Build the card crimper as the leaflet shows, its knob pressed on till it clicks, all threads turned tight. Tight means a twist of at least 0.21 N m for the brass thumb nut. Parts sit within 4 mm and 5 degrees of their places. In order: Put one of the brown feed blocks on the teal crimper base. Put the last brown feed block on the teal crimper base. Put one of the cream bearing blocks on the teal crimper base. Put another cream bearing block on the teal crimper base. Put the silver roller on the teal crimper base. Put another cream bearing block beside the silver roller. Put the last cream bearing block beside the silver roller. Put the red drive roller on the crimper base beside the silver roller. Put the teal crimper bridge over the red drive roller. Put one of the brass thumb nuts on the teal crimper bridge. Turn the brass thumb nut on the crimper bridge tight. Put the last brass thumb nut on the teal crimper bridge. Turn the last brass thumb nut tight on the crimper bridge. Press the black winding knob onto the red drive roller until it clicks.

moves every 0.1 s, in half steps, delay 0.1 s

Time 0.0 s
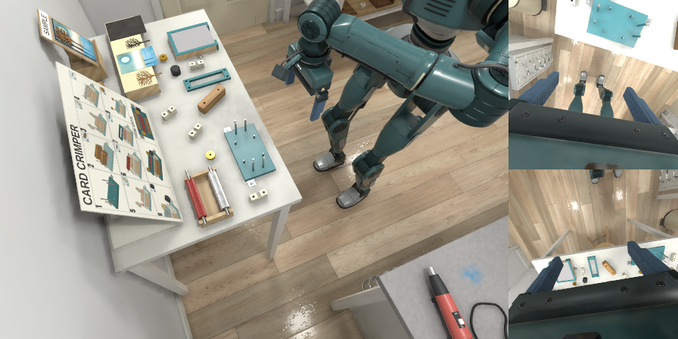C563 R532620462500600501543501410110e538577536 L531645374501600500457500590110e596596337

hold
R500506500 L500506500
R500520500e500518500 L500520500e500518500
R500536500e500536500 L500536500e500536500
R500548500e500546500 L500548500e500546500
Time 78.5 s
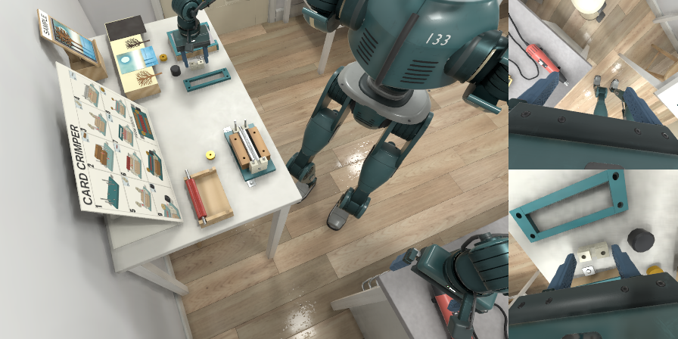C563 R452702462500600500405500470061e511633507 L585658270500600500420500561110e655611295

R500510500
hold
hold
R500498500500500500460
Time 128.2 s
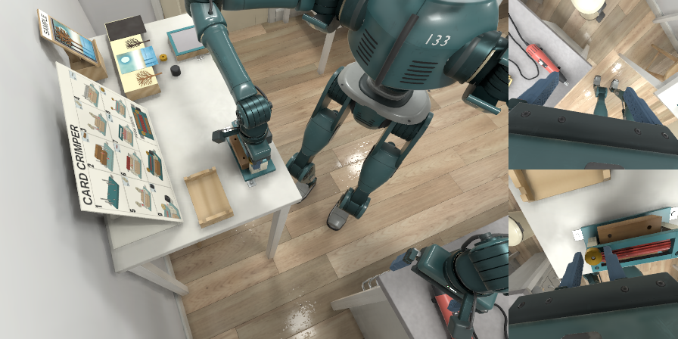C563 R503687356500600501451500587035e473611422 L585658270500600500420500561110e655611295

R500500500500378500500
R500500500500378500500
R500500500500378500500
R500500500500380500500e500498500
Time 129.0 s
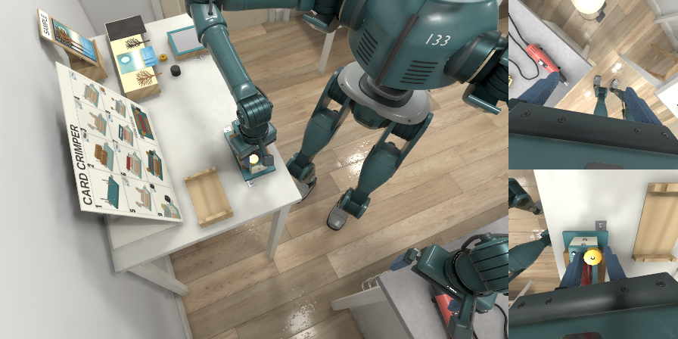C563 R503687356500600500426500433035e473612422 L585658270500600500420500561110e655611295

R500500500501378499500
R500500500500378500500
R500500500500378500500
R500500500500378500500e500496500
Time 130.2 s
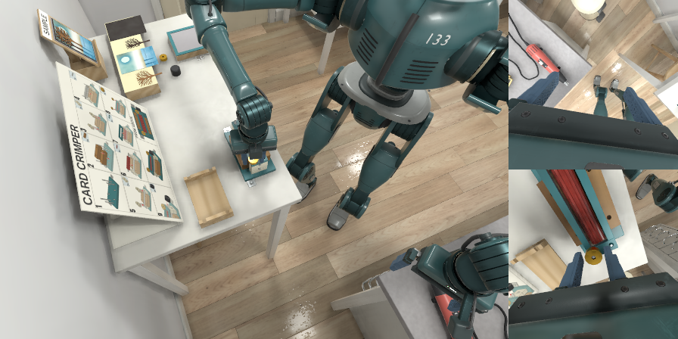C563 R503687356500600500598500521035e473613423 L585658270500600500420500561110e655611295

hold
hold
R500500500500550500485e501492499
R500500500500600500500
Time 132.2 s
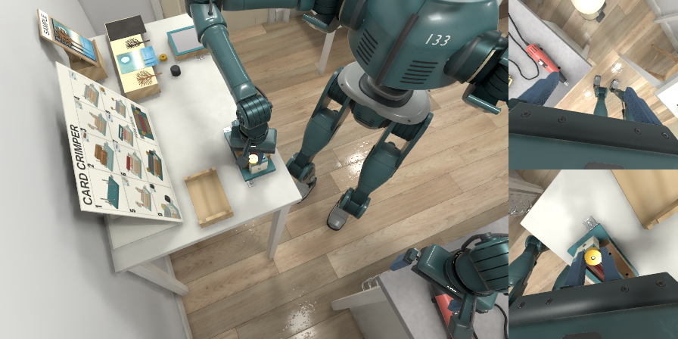C563 R503687356501600501402500519025e473612423 L585658270500600500420500561110e655611295

R499498499501622501500
R499498499501622501500
R499498499501622501500
R499498499501622501500e501494496
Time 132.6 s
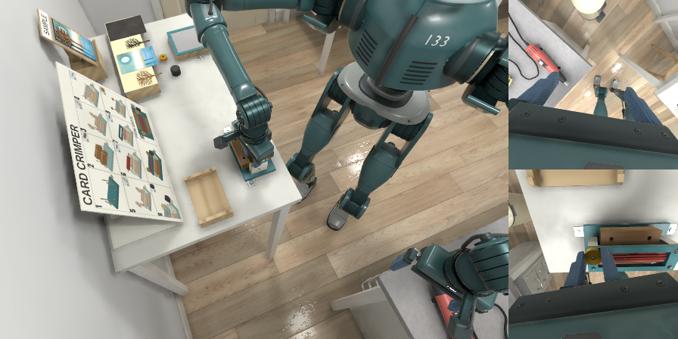C563 R503687356501600501453500588025e473612422 L585658270500600500420500561110e655612295

R499498499499624501500
R499498499501624501500
R497498500501622501500e500496500
R497498500500614500500
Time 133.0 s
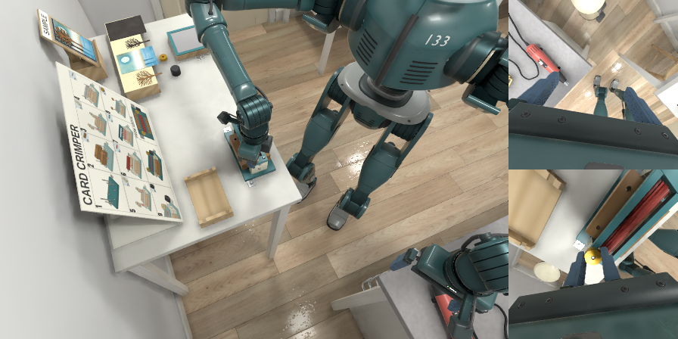C563 R503687356500600501540499592026e473611422 L585658270500600500420500561110e655611295

R499498499500572500500
R499498499500528500500
hold
hold
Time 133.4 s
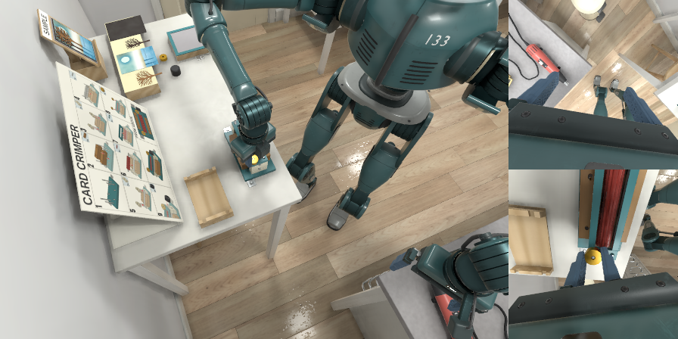C563 R503687356501600501575499566025e473611422 L585658270500600500420500561110e655611295

R497498500500450500510
R497498500500400500500e500498500
R500498500500378500500
R501500501500376500500
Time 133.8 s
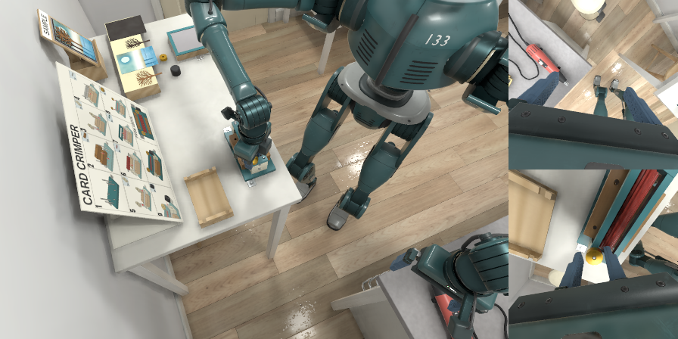C563 R502687356500600501538499593035e473611422 L585658270500600500420500561110e655611295

R501502501500378500500e500502500
R500500500500378500500
R500500500500378500500
R500500500500378500500e500498500
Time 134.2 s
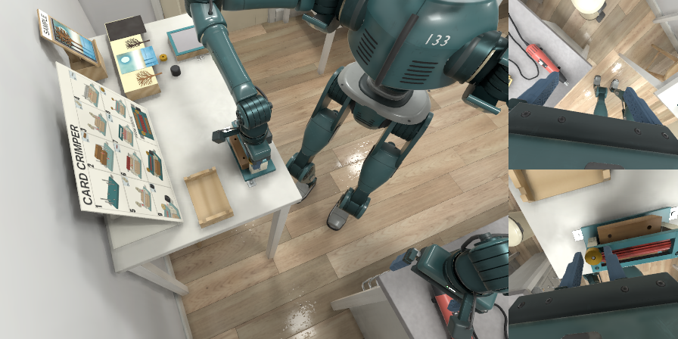C563 R503687356500600501451499587035e473611422 L585658270500600500420500561110e655611295

R500500500500378500500
R500500500500378500500
R500500500500376500500
R500500500500378500500e500500500
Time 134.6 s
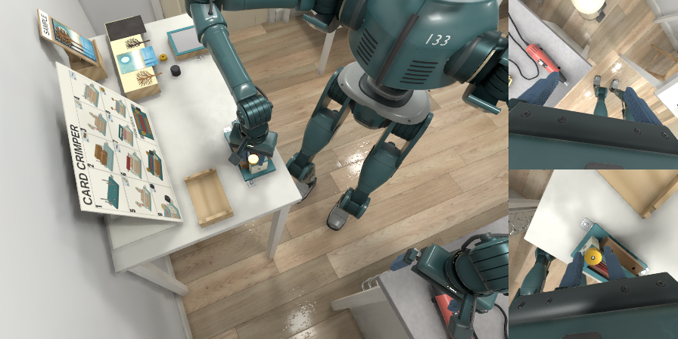C563 R503687356500600501401500517035e473612422 L585658270500600500420500561110e655611295

R500500500500378500500
R500500500501378499500
R500500500501378499500e500500500
R500500500500378500500
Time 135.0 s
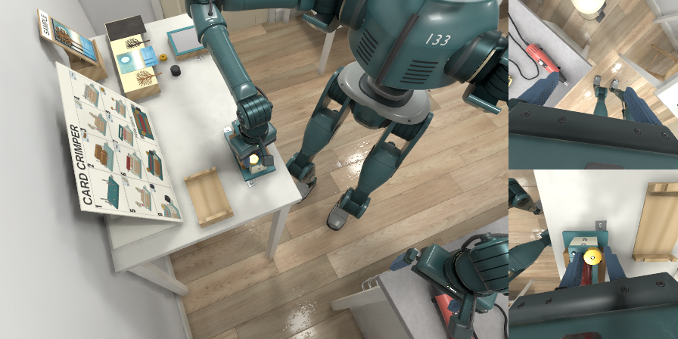C563 R503687356500600501425501434035e473612422 L585658270500600500420500561110e655611295

R500500500500376500500
R500500500500376500500e500500500
R500500500501378499500
R500500500501378499500
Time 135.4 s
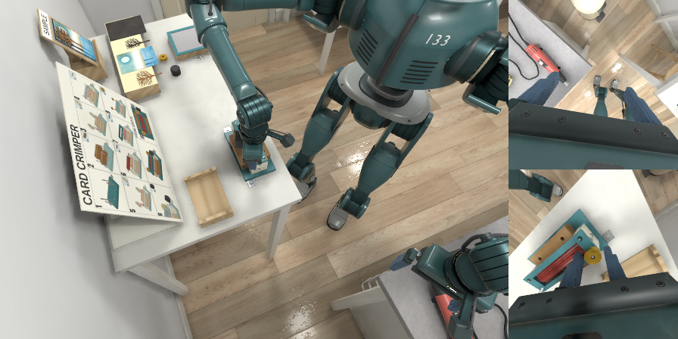C563 R503687356500600500506500400035e473612422 L585658270500600500420500561110e655611295

R500500500500378500500
R500500500500378500500e500498500
R501500501500378500500
R500500500500378500500
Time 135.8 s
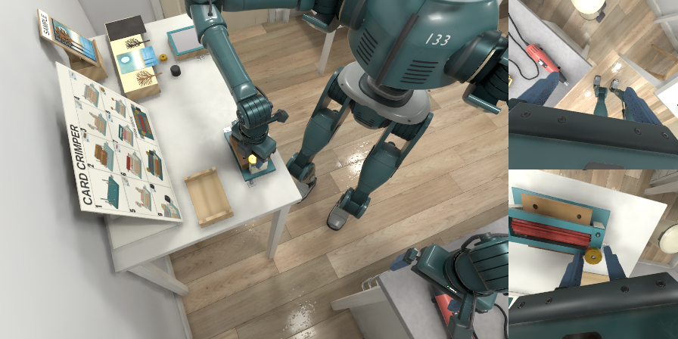C563 R503687356500600501581501442035e473613423 L585658270500600500420500561110e655611295

R500500500500378500500
R500500500501386499500e500498500
R500500500501428499500
R500500500500474500500
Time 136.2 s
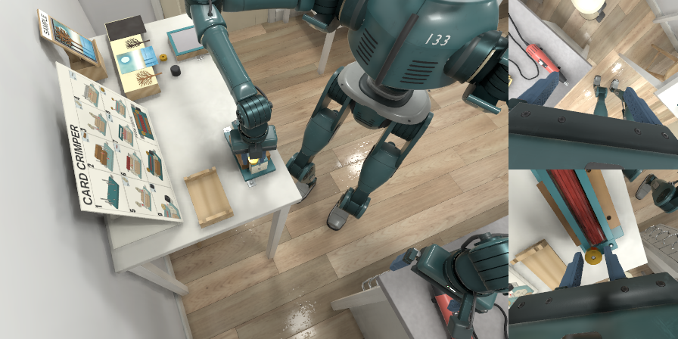C563 R503687356500600501598499521035e473613423 L585658270500600500420500561110e655611295

hold
hold
R500500500500550500485
R500500500500598500500e500498500
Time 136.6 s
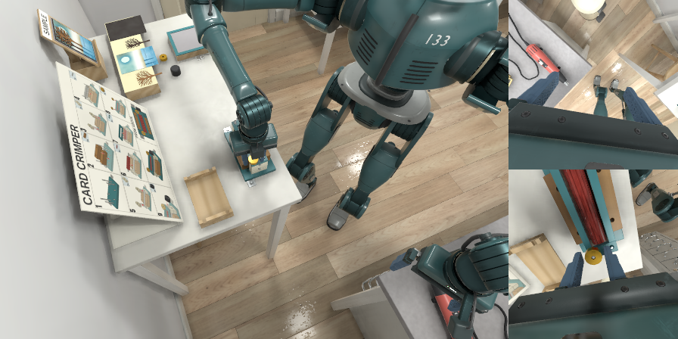C563 R503687356500600500598500522035e473613423 L585658270500600500420500561110e655611295

R500500500500620500500
R499500499500622500500
R499500499500624500500e501494499
R499500499500622500492
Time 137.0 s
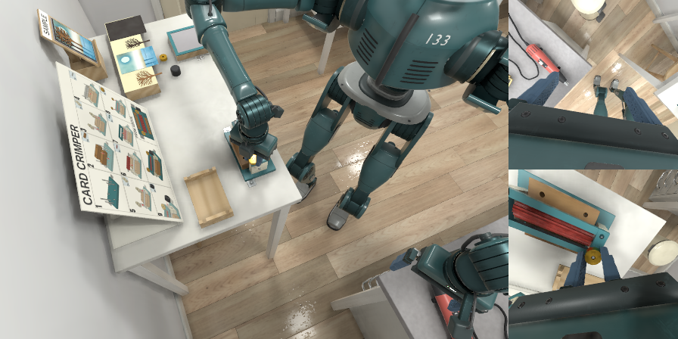C563 R503687356500600500580500440026e473613423 L585658270500600500420500561110e655611295

R499500499500622500500
R499500499501622501500
R499500499501624501500
R499500499500624500500e500496500
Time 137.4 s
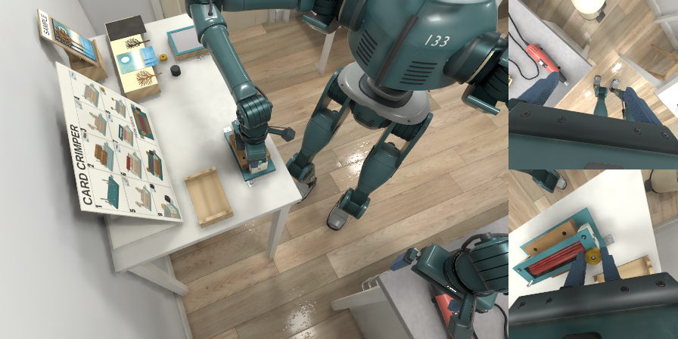C563 R503687356500600501503501400026e473612423 L585658270500600500420500561110e655612295

R499500499500624500500
R499500499500622500500
R499500499500622500500e500498500
R499500499500622500500
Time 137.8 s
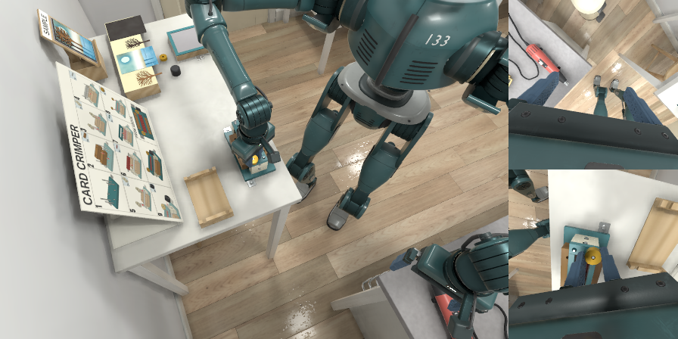C563 R503687356500600500424501435025e473612423 L585658270500600500420500561110e655611295

R499498499501624501500
R499498499501622501500e500494500
R499498499500622500500
R499498499499622501500
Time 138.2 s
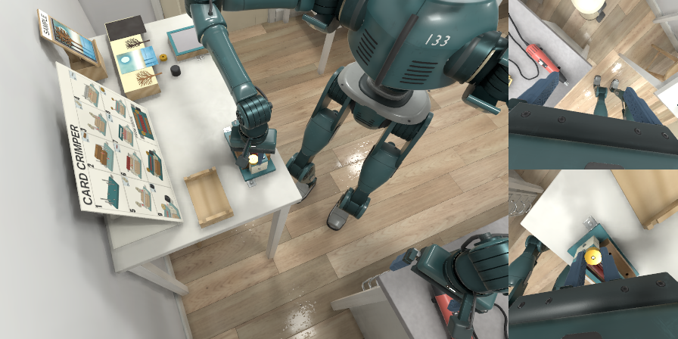C563 R503687356501600501402500519025e473612422 L585658270500600500420500561110e655611295

R499498499500624503500e500492500
R499498499501622501500
R499498499500622500500
R499498499500622500500
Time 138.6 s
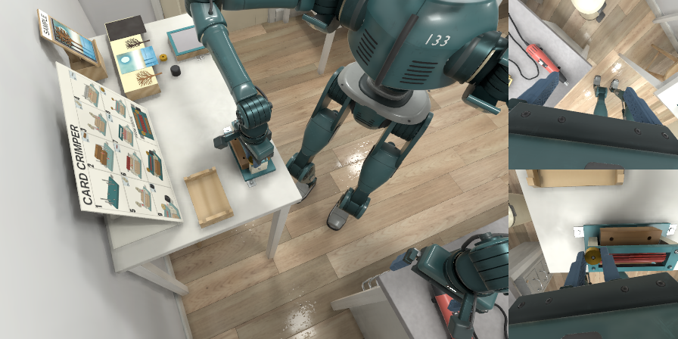C563 R503687356501600501453500588025e473611422 L585658270500600500420500561110e655611295

R499498499501624501500e500492500
R500500500500486500490
R501500499500434500490
R500500500500454500490
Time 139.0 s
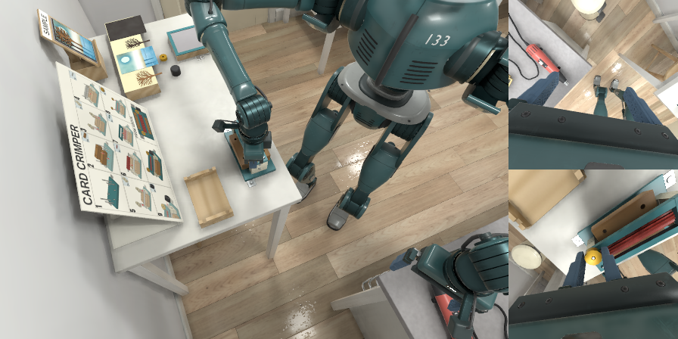C563 R503687356500600500485500599027e473611422 L585658270500600500420500561110e655611295

R500500500500494500490
R500500500500502500490
R500500500500502500490
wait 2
R500500500500508500500
R500500500500516500500
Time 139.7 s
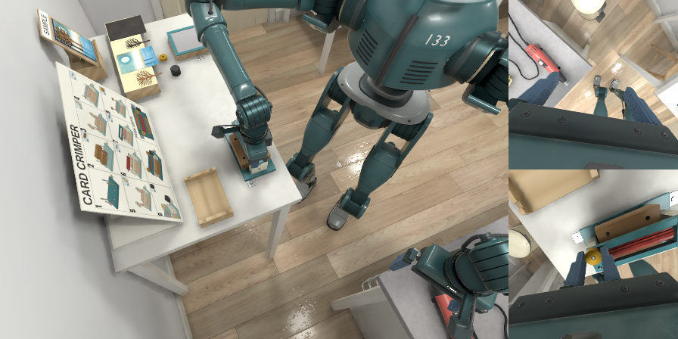C563 R503687356500600501477500597026e473611422 L585658270500600500420500561110e655611295

R500500500500522500500
R500500500500522500500
R500500500500516500500
R500500500500512500500
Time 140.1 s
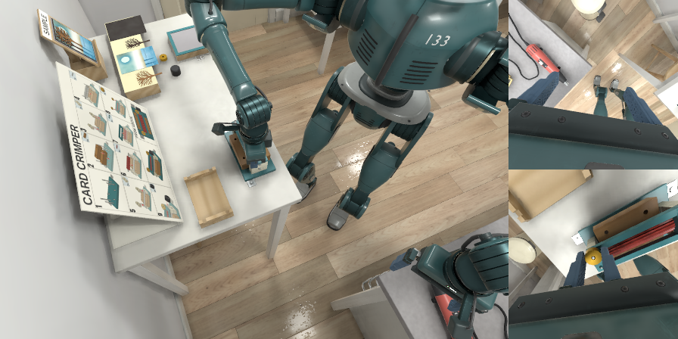C563 R503687356500600501488500599027e473611422 L585658270500600500420500561110e655611295

R500500500500510500500
R500500500500508500500
R500500500500508500500
R500500500500510500500
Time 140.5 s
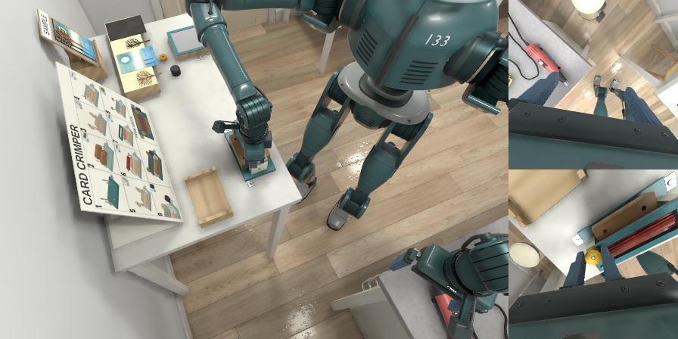C563 R503687356500600501494500600027e473611422 L585658270500600500420500561110e655611295

R500500500500514500500
R500500500500518500500
R500500500500520500500
R500500500500520500500
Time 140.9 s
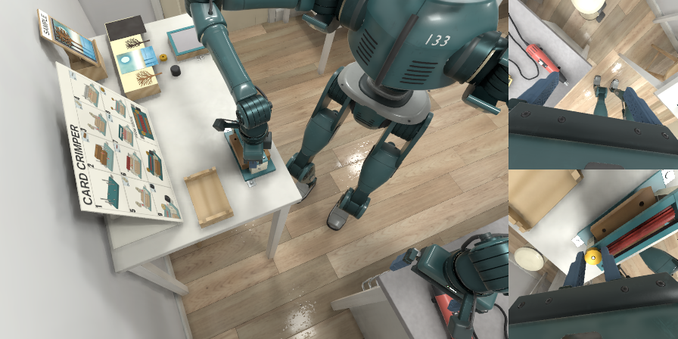C563 R503687356500600500503500600027e473611422 L585658270500600500420500561110e655611295

R500500500500520500500
R500500500500520500500
R500500500500520500500
R500500500500520500500
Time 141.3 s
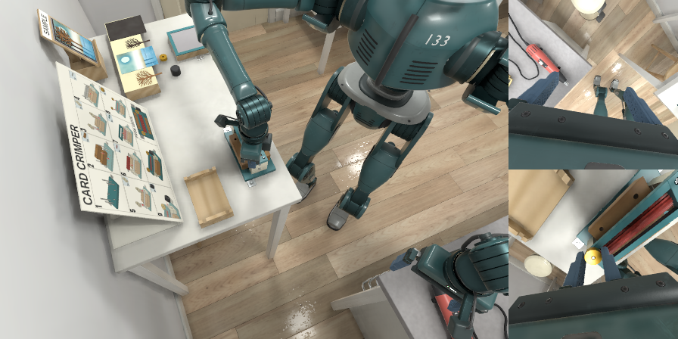C563 R503687356500600500517500599027e473612423 L585658270500600500420500561110e655611295

R500500500500520500500
R500500500500520500500
R499500499500518500500
R499500499500518500500
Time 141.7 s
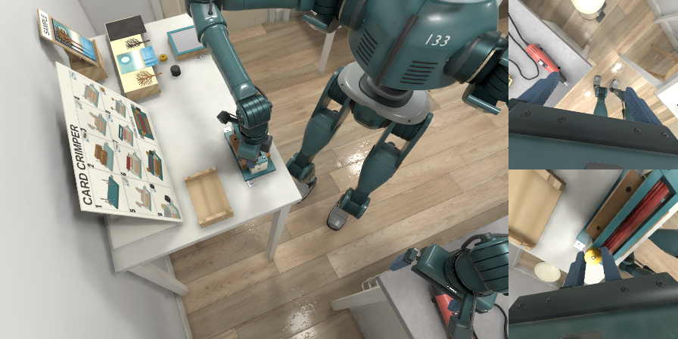C563 R503687356500600500531500595027e473612423 L585658270500600500420500561110e655611295

R500500500500512500500
hold
hold
R501500499500500500510
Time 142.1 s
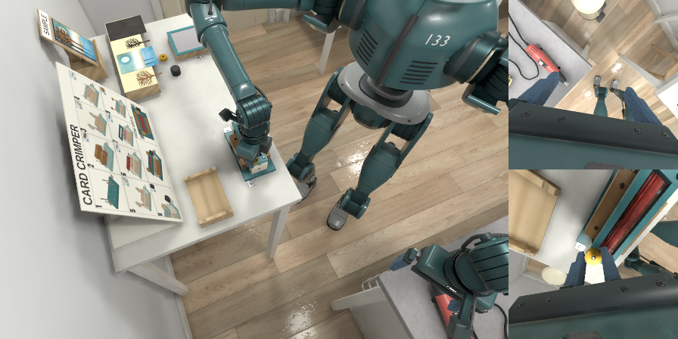C563 R503687356500600500539499592026e473612423 L585658270500600500420500561110e655611295

R501500499500500500509
hold
hold
R500500500500494500500
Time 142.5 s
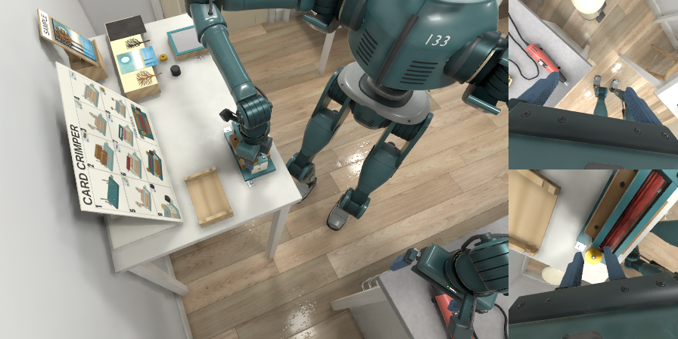C563 R503687356500600500540499592035e473612422 L585658270500600500420500561110e655611295

R500500500500458500500
R500500500500418500500
R499502501500396500500e500498500
R499502501500396500500
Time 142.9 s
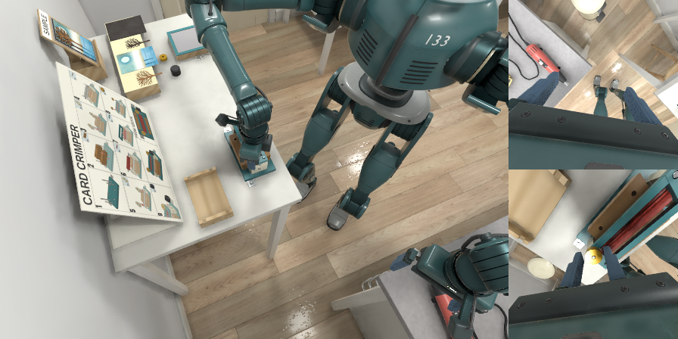C563 R503687356500600501511499599035e473612422 L585658270500600500420500561110e655611295

R500500500500432500500
R500500500500472500500
hold
hold
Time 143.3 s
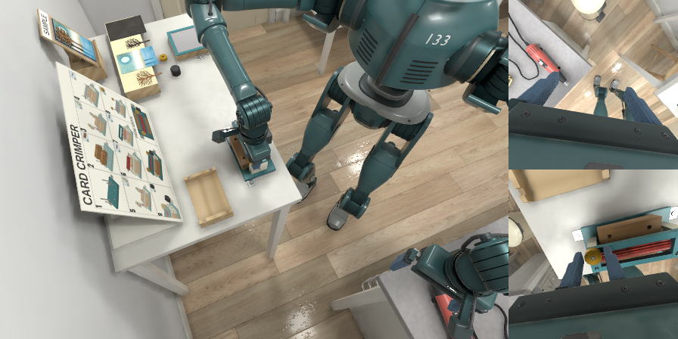C563 R503687356500600501461499592035e473612422 L585658270500600500420500561110e655611295

R500500500500502500465
hold
hold
hold
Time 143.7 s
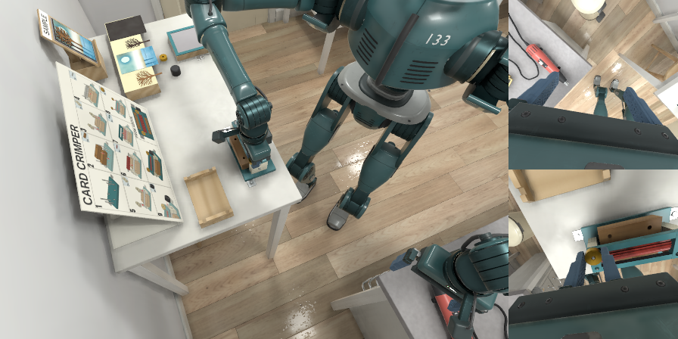C563 R503687356500600501461500592026e473612422 L585658270500600500420500561110e655611295

hold
R500500500500506500500
R500500500500514500500
R500500500500518500500
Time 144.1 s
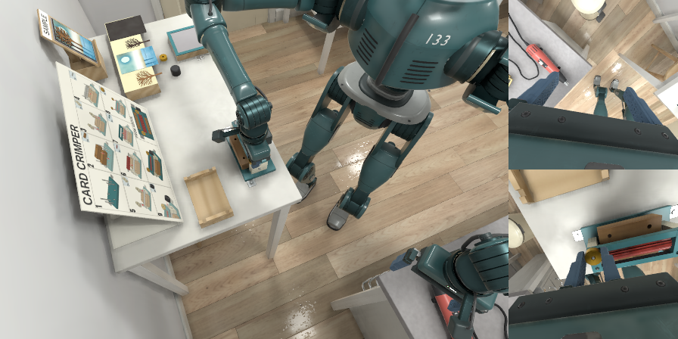C563 R503687356500600501464500593026e473612422 L585658270500600500420500561110e655611295

R500500500500518500500
R500500500500520500500
R500500500500500500500
hold
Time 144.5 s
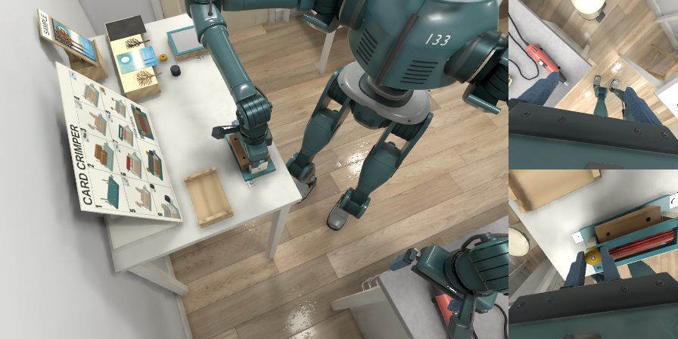C563 R503687356500600501475500597026e473612423 L585658270500600500420500561110e655611295

hold
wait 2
R500500500500504500500
R500500500500510500500
hold
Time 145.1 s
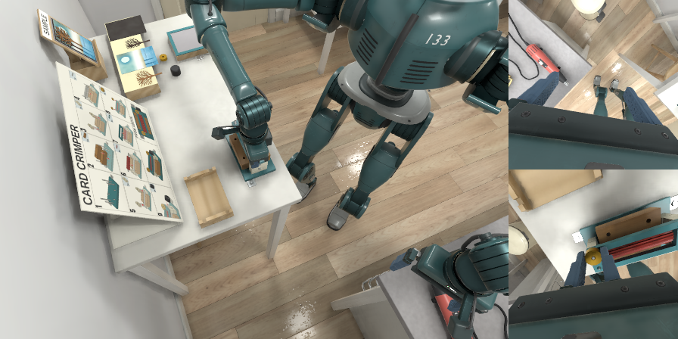C563 R503687356500600500473500596025e473612423 L585658270500600500420500561110e655611295

hold
hold
R500500500500504500514
hold
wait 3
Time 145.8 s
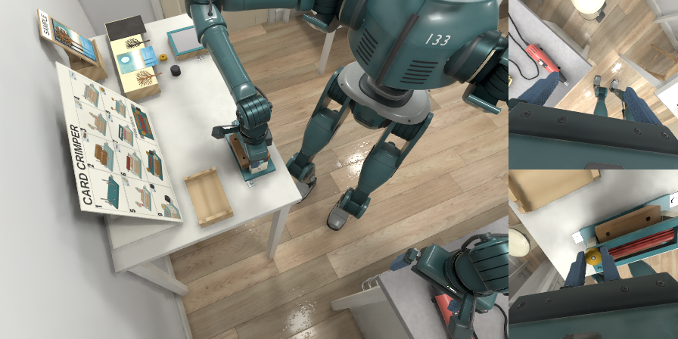C563 R503687356500600500475500597025e473612423 L585658270500600500420500561110e655611295

hold
hold
hold
R500488500
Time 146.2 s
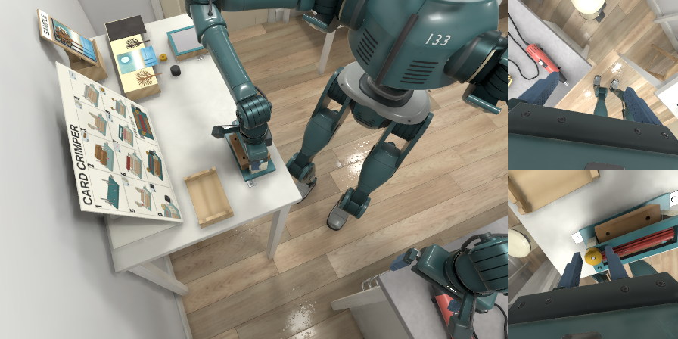C563 R503687356500600500477500597039e473612423 L585658270500600500420500561110e655611295

R500464500
R488448517500500500514
R469446546
R449458577
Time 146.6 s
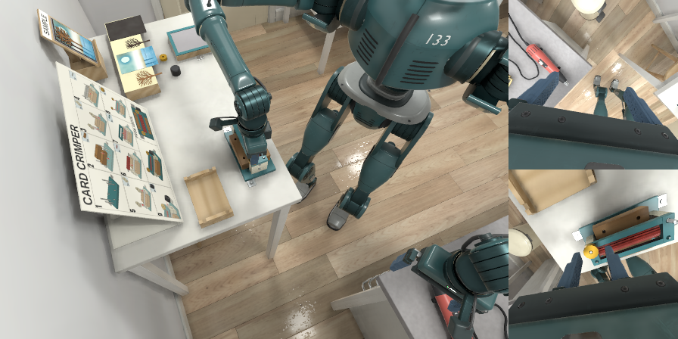C563 R501680359500600500477500597045e472610425 L585658270500600500420500561110e655611295

R437478596
R430494606e505506626
R427500609
R429500608
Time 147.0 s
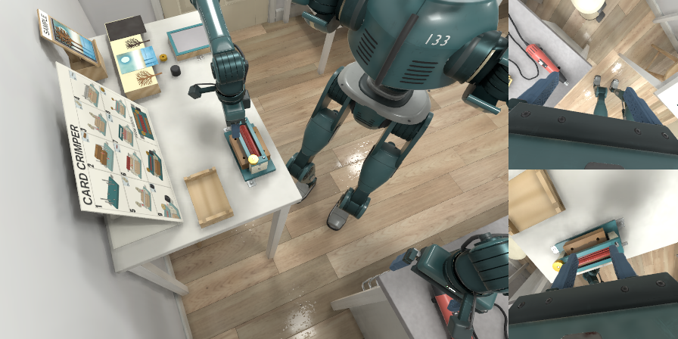C563 R487675379500600500477500597053e471609449 L585658270500600500420500561110e655611295

R429502610
R429502610
R429500608
R426500608
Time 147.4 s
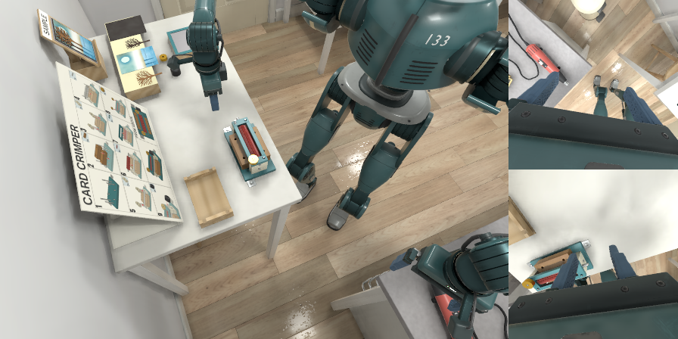C563 R472675402501600500477500597053e478615474 L585658270500600500420500561110e655611295

R429500608
R427502609
R427500609
R429500608e540522539
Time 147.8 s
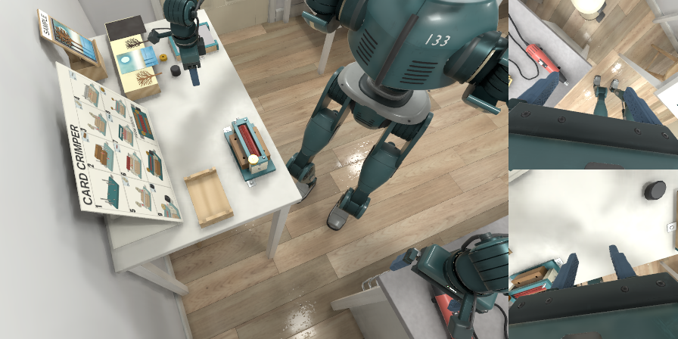C563 R456675425501600500477500597053e489621491 L585658270500600500420500561110e655611295

R429500608
R430506606
R429512610
R429520605
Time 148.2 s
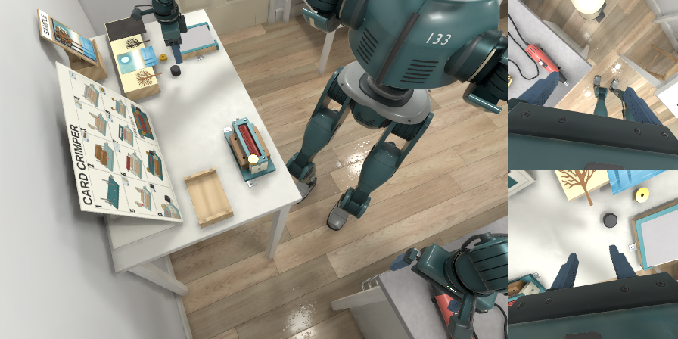C563 R441676448501600500477501597053e496624498 L585658270500600500420500561110e655611295

R432532602e500502500
R439546589e494502494
R452560568e490502490
R469560543
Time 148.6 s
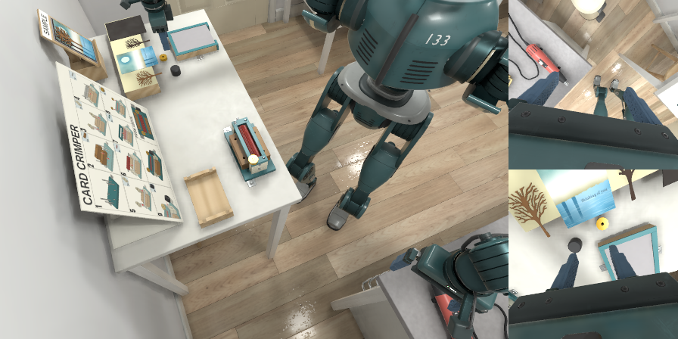C563 R427684468501600499477501597053e497625498 L585658270500600500420500561110e655611295

R483552519
R493536504
hold
R499504499
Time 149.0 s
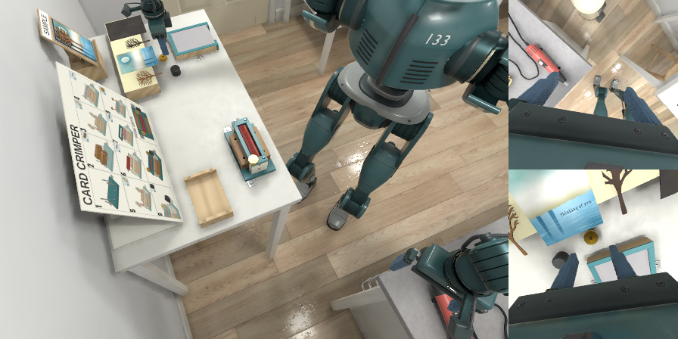C563 R424693472501600500477500597053e494624496 L585658270500600500420500561110e655611295

hold
R500500500
R493504498
R482514495500496500500
R479528493
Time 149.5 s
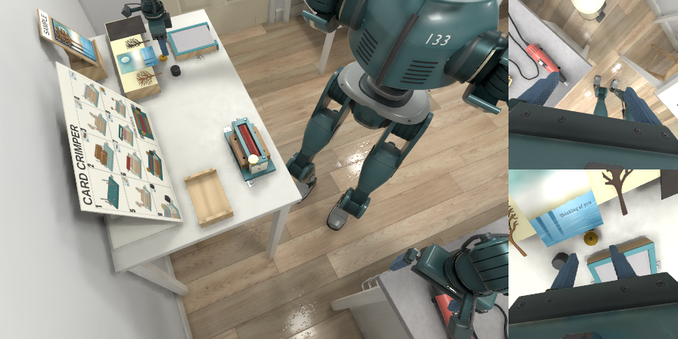C563 R424694472500600500477500597053e494624495 L585658270500600500420500561110e655611295

R485542495
R494544500
R499536501501498501500
R499522501
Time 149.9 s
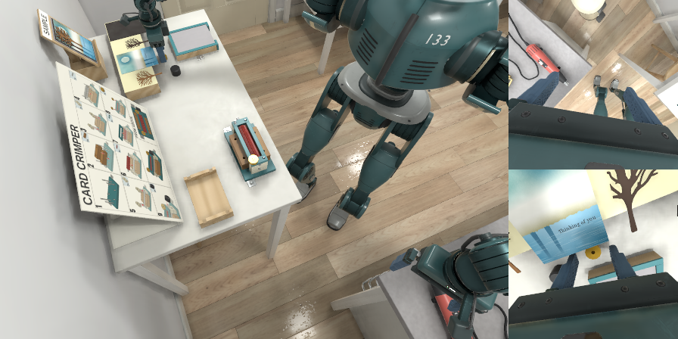C563 R421702471501600500475500597053e489622490 L585658270500600500420500561110e655611295

hold
hold
hold
R500500500500500500460
R500500500500500500460
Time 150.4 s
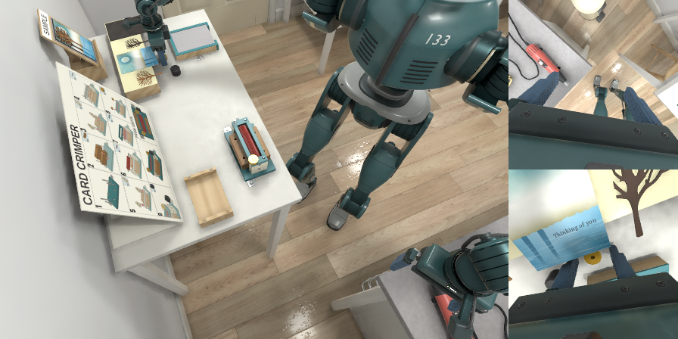C563 R420704471500600500474500597053e488622490 L585658270500600500420500561110e655611295

R500500500500500500460
R500500500500500500460
R500500500500500500467
hold
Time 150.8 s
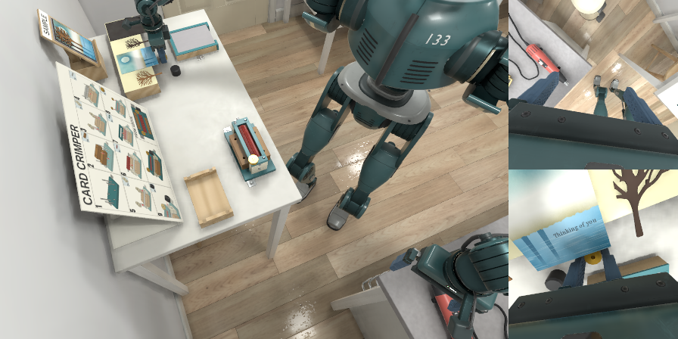C563 R420704471500600500474500597027e488622489 L585658270500600500420500561110e655611295

hold
hold
R501478499500494500500
R504454496500486500500
R512432486500466500500
